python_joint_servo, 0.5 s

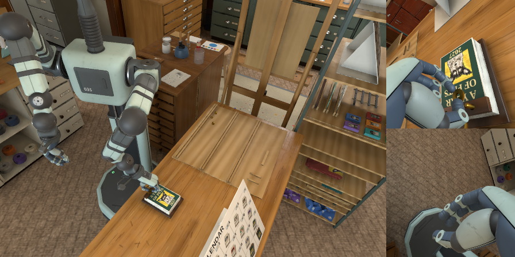R joints 147 -13 26 117 11 -30 113, 404 -44 263, 0 51 -86, 1 -86 -51, 14, tips 12 25 105, 20 52 105, 6 52 105, -8 34 55. L joints 97 9 30 109 69 6 100, 362 272 70, 1 0 -100, 6 -100 0, 6, tips 15 -25 91, 16 -49 92, 6 -38 53, -8 -36 47. Torso joints 821. Base. Camera 917 500 1048, -70 -7 -71, -15 99 4
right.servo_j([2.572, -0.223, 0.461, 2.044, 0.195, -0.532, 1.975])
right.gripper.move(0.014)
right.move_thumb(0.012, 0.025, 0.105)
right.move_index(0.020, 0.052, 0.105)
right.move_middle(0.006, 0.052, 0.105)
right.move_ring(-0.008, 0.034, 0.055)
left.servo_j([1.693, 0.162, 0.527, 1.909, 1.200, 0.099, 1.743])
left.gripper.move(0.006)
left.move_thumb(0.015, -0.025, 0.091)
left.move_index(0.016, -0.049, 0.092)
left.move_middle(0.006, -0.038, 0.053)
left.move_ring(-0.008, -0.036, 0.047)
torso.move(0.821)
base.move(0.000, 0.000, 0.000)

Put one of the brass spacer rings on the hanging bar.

right.gripper.move(0.015)
left.servo_j([1.679, 0.137, 0.543, 1.901, 1.202, 0.092, 1.766])
left.gripper.move(0.000)
left.move_thumb(0.015, -0.031, 0.088)
left.move_index(0.017, -0.043, 0.089)
left.move_ring(-0.008, -0.036, 0.048)
